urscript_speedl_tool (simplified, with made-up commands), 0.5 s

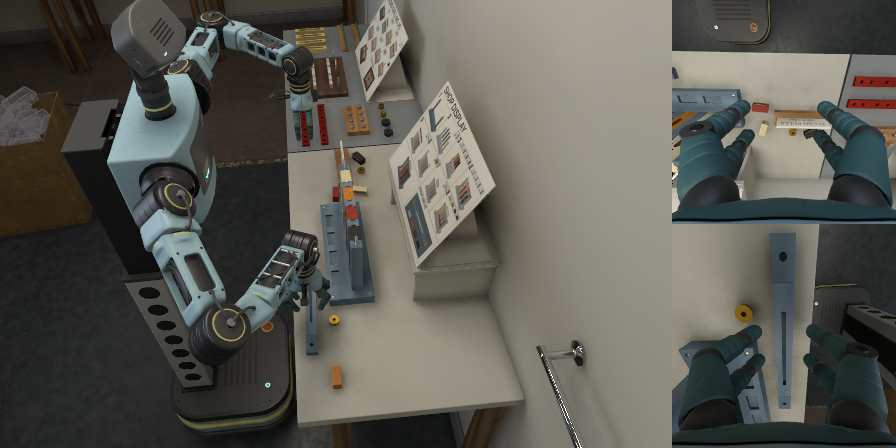R -113 1098 754, 2 100 1, -100 2 -5, 45, tips 19 -30 131, 19 31 131, -19 31 131, -19 -30 131. L -135 942 1290, -1 100 0, -10 0 100, 69, tips 18 43 131, 19 -43 131, -19 -43 131, -19 43 131. Base. Camera 1180, -3 73 68, 100 4 0

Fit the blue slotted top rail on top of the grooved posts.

right: speedl(in_tool([0.022, -0.003, 0.001, -0.02, 0.00, 0.00]), a=5)
right: rq_move(151)
right: set_thumb([0.000, 0.000, 0.000])
right: set_index([0.000, 0.000, 0.000])
right: set_middle([0.000, 0.000, 0.000])
right: set_ring([0.000, 0.000, 0.000])
left: speedl(in_tool([0.000, 0.000, 0.000, 0.00, 0.00, 0.00]), a=5)
left: rq_move(97)
left: set_thumb([0.000, 0.000, 0.000])
left: set_index([0.000, 0.000, 0.000])
left: set_middle([0.000, 0.000, 0.000])
left: set_ring([0.000, 0.000, 0.000])
set_base([0.000, 0.000, 0.000])
